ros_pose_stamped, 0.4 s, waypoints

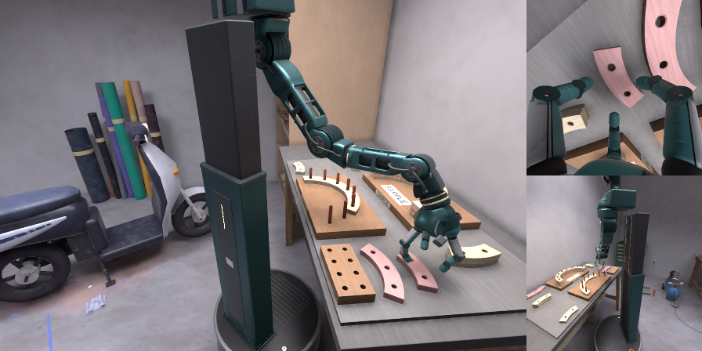R 91 -553 70, 0 0 -100, 17 98 0, 73, tips 0 -44 152, 39 23 152, -39 22 152. Base. Camera -557 -661 573, 59 68 -43, 74 -67 -5
pose: {position: {x: 0.0913, y: -0.5533, z: 0.0695}, orientation: {x: 0.088, y: 0.996, z: 0.002, w: 0.001}}
gripper: {position: 0.0728}
thumb: {thumb_x: 0.0000, thumb_y: -0.0443, thumb_z: 0.1521}
index: {index_x: 0.0392, index_y: 0.0226, index_z: 0.1523}
middle: {middle_x: -0.0386, middle_y: 0.0223, middle_z: 0.1520}
base: {forward: 0.0000, left: 0.0000, turn_left: 0.000}

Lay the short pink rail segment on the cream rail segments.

pose: {position: {x: 0.0901, y: -0.5538, z: 0.0369}, orientation: {x: 0.088, y: 0.996, z: 0.002, w: 0.001}}
gripper: {position: 0.0733}
thumb: {thumb_x: 0.0000, thumb_y: -0.0444, thumb_z: 0.1521}
index: {index_x: 0.0391, index_y: 0.0222, index_z: 0.1523}
middle: {middle_x: -0.0381, middle_y: 0.0222, middle_z: 0.1521}
